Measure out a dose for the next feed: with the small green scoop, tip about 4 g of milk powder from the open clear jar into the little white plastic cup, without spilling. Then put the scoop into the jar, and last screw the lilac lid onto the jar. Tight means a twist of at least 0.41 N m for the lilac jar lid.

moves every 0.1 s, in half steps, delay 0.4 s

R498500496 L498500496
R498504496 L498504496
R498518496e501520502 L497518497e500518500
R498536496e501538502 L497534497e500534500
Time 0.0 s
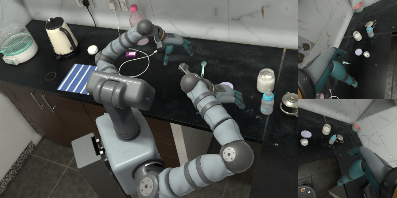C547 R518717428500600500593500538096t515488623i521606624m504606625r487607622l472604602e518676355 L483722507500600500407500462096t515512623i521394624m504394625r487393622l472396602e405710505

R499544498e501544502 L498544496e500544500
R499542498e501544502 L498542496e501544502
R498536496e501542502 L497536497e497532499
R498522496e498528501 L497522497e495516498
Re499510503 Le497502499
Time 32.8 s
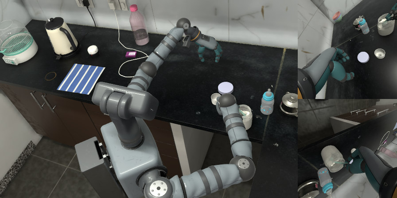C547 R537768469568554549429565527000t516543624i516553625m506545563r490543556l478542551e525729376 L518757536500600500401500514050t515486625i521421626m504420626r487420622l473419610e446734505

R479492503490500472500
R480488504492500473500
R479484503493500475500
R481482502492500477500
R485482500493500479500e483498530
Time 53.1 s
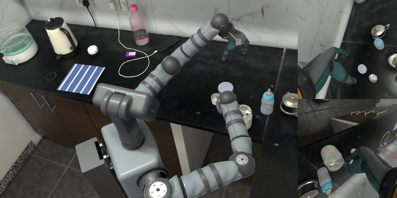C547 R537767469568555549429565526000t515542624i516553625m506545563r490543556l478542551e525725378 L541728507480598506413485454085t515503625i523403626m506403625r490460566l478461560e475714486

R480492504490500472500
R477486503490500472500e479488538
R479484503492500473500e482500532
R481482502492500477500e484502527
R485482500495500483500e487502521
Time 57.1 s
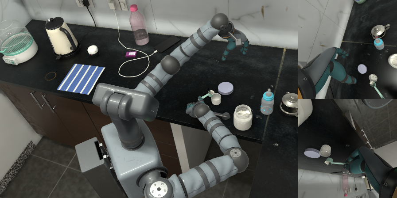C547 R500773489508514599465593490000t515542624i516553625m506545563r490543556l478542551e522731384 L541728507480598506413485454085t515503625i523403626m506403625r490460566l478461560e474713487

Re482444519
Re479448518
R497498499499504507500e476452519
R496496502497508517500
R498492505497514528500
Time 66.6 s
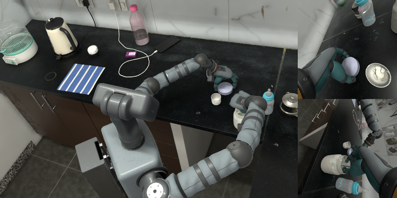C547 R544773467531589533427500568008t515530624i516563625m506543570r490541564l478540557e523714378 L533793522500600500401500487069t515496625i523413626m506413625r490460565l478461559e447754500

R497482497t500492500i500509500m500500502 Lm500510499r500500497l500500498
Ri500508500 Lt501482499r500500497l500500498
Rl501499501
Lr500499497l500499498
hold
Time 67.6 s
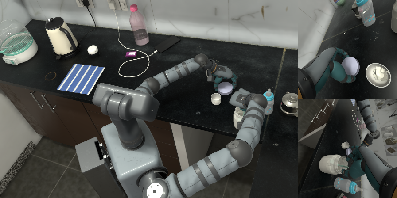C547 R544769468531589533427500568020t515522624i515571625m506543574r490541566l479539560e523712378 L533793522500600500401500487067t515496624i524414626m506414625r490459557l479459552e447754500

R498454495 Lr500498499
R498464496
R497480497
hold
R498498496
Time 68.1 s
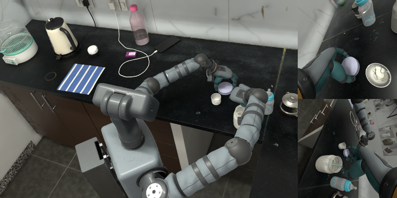C547 R544760467531589534427500568020t515522624i515571625m506543574r490541566l479539560e522707378 L533793522500600500401500487067t515496624i524414626m506414625r490458556l478458551e447754500

hold
hold
hold
hold
hold
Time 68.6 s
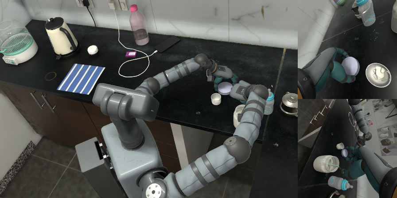C547 R544758468531589533427500568020t515522624i515571625m506543574r490541566l479539560e521706378 L533793522500600500401500487067t515496624i524414626m506414625r490457556l478458551e447754500

hold
hold
hold
hold
hold
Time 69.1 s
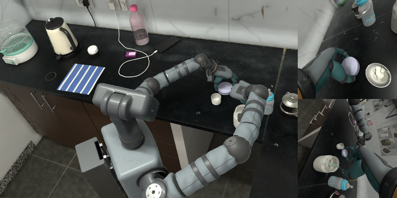C547 R544758468531589533427500568020t515522624i515572625m506543574r490541566l479539560e521706378 L533793522500600500401500487067t515496624i524414626m506414625r490457556l478458551e447754500

hold
hold
hold
hold
hold
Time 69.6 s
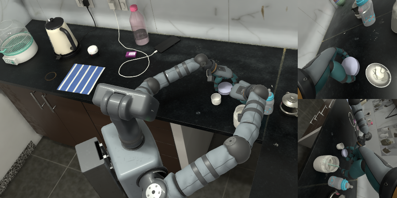C547 R544758468531589533427500568020t515522624i515572625m506543574r490541566l479539560e521706378 L533793522500600500401500487067t515496624i524414626m506414625r490457556l478458551e447754500

Lt499482500
hold
hold
hold
hold
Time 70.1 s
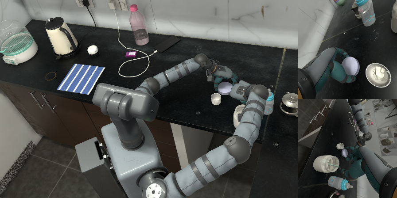C547 R544758468531589533427500568020t515522624i515572625m506543574r490541566l479539560e521706378 L533793522500600500401500487067t515496624i524414626m506414625r490457556l478458551e447754500

Lt502482499
Rt500498501i500503501m500500502
Rt500490502i501512502m499500514r500498507l500500502
Rt500478501i501520501m498517537r499505532l501497517
Rt500473499i504527498m497548547r497534553l498514542
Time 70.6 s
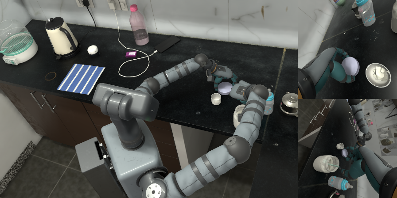C547 R544758468531589533427500568020t515522624i515572625m506543574r490541566l479539560e521706378 L533793522500600500401500487067t514496625i524415626m506414625r490457556l478458551e447754500

Rt500475497i502522497m498559536r498559548l493547545
Ri504514497m500548515r499561524l492563526
Ri503506499r498532505l494549504
Rm500508499r499516497l500523495
Rl501508497
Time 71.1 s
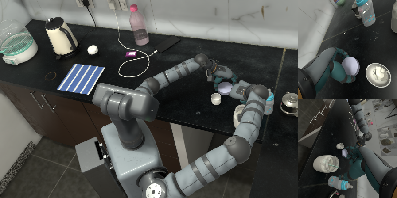C547 R544758468531589533427500568090t515492624i518603625m503592626r489581623l475564608e521706378 L533793522500600500401500487067t515496624i524415626m506414625r490457556l478458551e447754500

Rm500501500l500505497
R500500491501506506500r500502500
R504500485504514518500
R509502476508524532500
R513502470508532542500
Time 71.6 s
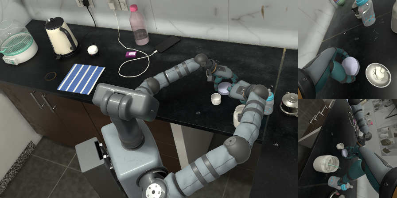C547 R544758468531589533427500568096t515488623i521606624m504606625r487606621l473602604e521706378 L533793522500600500401500487067t515496624i524415626m506414625r490457556l478458551e447754500

R513502466509536549500
R513502466509538549500
R515504465509538549500 L497490497500498500500
R513504466510538548500 L497478497500492500500
R513506466510536548500 L498452496500480500500
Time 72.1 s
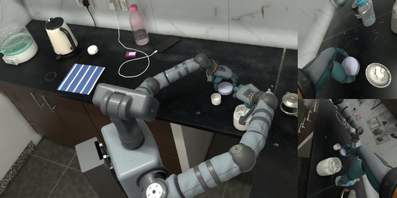C547 R547758461506594534454472584096t515488623i521606624m504606625r487607622l472601604e525710370 L533793522500600500401500488067t515496624i524415626m506414625r490457556l478458551e447754500

R513506466509536549500 L498424495500468500500
R512508468509538551500 L498408496500460500500
R509512472509538549500 L498404496500458500500
R507516477509536549500 L499404494500458500500
R503520483510536548500 L500406491500456500500
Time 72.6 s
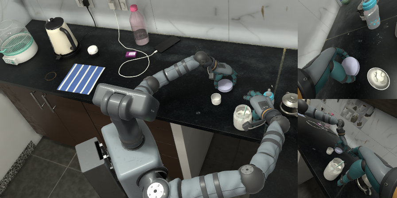C547 R550759453479587544500455589096t515488623i521606624m504606625r487607622l472601604e528717356 L533783522500600500404500473067t515496624i524415626m506414625r490457556l478458551e447751501

R502520486510538548500 L505424472500454500500
R502520486509538549500 L510452443501454502500
R502520486509536549500 L513476420501454502500
R501522487510536548500 L516492408500454500500
R500520489509534544500 L516500412500458500500e558496459
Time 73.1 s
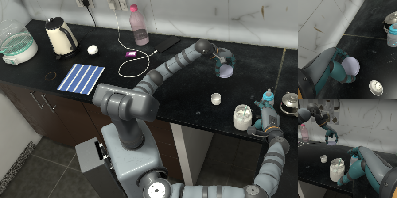C547 R552764449460565565557462573096t515488623i521606624m504606625r487607622l472601604e528725344 L534757517500600500427500432067t515496624i524415626m506414625r490457556l478458551e455742500

R499518492506528539500 L514502424500464500500e554492459
R498516495506526534500 L513502431500470500500e542472471
R491526510506522528500 L512502429500470500500e532432484
R483536531504516520500 L511502427498464501500e534412478
R477538543503510512500 L512504423498460501500e545416454
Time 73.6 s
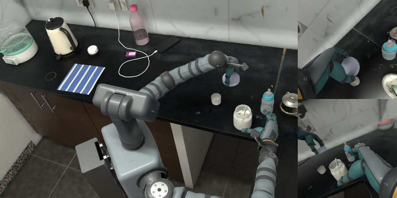C547 R552768447460544581586486550096t515488623i521606624m504606625r487607622l472601604e526734337 L538755497500600500456501410067t515496624i524415626m506414625r490457556l478458551e470740491

R480532539501504506500 L515504417498458501500e548426435
R484520529 L513504422499456498500e550436421
R490510513 L507510442499458498500e540460428
L503514463499464498500e530484441
L500514485500472500500e519498459
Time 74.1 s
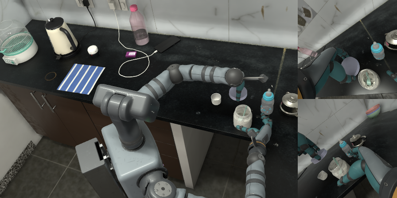C547 R549777455464534587593501538096t515488623i521606624m504606625r487607622l472601604e524748342 L543756476499600500489500401067t515496624i524415626m506414625r490457556l478458551e481720480

L498512496498482501500e511506475
L496508500e506502489
L496502500500498500500e503500492
Le502504495
hold
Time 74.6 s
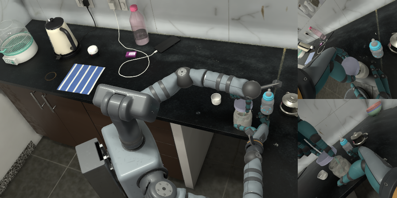C547 R548778456464534587593501538096t515488623i521606624m504606625r487607622l472601604e524749343 L545760467500600500520501402067t515496624i524415626m506414625r490457556l478458551e487714467

hold
hold
hold
R496498502 L495500502
R497498503 L495502502
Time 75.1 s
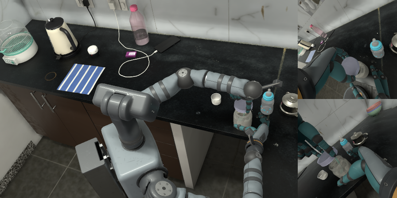C547 R548778456464534587593501538096t515488623i521606624m504606625r487607622l472601604e523749343 L545760467500600500521501402067t515496624i524415626m506414625r490457556l478458551e488714467

hold
L496500502
hold
hold
hold
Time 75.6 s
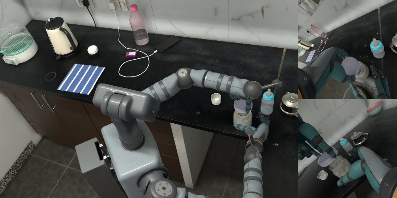C547 R548778457464534587593501538096t515488623i521606624m504606625r487607622l472601604e524749344 L544760467500600500521501402067t515496624i524415626m506414625r490457556l478458551e487714468

hold
hold
hold
R492502508 L496504500t500478499i498510499m501511498
R489506516 L496510500t501466496i498516498m501516497
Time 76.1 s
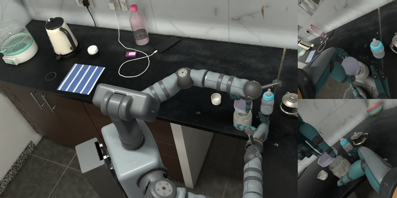C547 R548778457464534587593501538096t515488623i521606624m504606625r487607622l472601604e524749344 L544760467500600500521501402067t515496624i524415626m506414625r490457556l478458551e487714468

R487510525 L497516499t501464495i498517498m501517497e501498493
R485510531 L497520499t502462495i498518498m500518497e501498493
R484510529 L497520499t503462494e502504495
R486508524 L496522500e503508497
R490508517 L496518500e503508497
